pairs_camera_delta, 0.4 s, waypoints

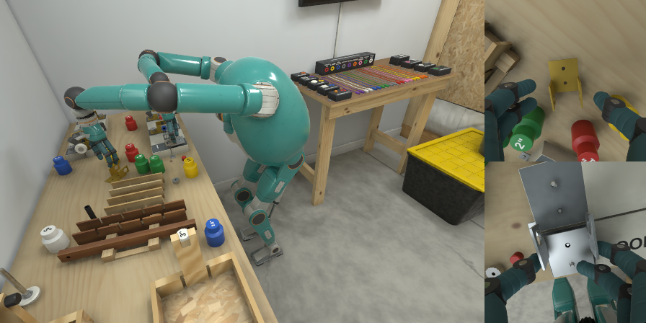R -292 -108 1078, 7 81 59, -21 -56 80, 44, tips 0 -32 145, 12 39 147, -12 20 144. L -503 -8 931, 7 82 57, -82 -27 50, 64, tips 0 41 146, 12 -40 147, -12 -40 147. Base. Camera 1443, -7 -82 -57

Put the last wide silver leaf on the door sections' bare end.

R: position x=+1 y=+6 z=+4 rotation rx=+0.0 ry=-0.1 rz=+0.1 grip=-15 thumb thumb_x=+0 thumb_y=+14 thumb_z=-3 index index_x=+0 index_y=-22 index_z=-4 middle middle_x=+0 middle_y=+0 middle_z=+0 | L: position x=+0 y=+0 z=+0 grip=+1 thumb thumb_x=+0 thumb_y=+0 thumb_z=+0 index index_x=+0 index_y=+0 index_z=+0 middle middle_x=+0 middle_y=+0 middle_z=+0 | base forward=+0 left=+0 turn_left=+0.0
